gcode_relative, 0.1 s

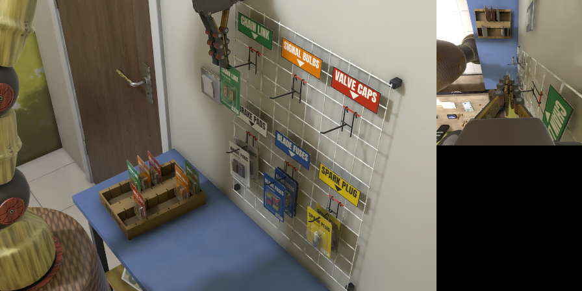R 575 199 571, 4 -16 -99, 97 25 0, 0. Base. Camera 133 -851 1249, 29 71 -64, 92 -39 -1

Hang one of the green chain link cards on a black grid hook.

G91 G1 X2.4 Y0.4 Z-0.9 A0.0 B0.0 C0.0 S0.0
